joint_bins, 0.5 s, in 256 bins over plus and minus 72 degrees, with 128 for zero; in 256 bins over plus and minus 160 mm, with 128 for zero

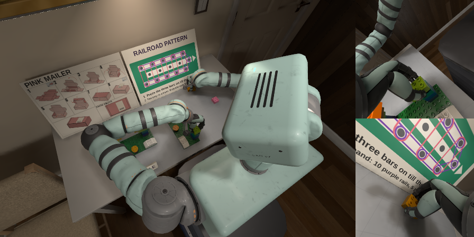R joints 56 46 -55 97 60 -97 106, 567 -192 26, 0 0 -100, 95 -30 0, 26, tips 13 20 104, 17 58 105, 3 58 105. L joints 79 40 -77 124 94 -57 28, 287 -49 94, -16 0 -99, 1 100 0, 26, tips 13 -15 104, 18 -54 106, 3 -54 106. Torso joints 253. Base. Camera 35 232 798, 42 -28 -86, -50 -86 4

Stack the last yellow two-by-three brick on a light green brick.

131 130 130 131 134 122 129 34 127 121 133 128 132 131 128 130 129 125 127 126 127 125 129 127 36 128 125 127 128 129 128 128 129 128 128 128 128 128
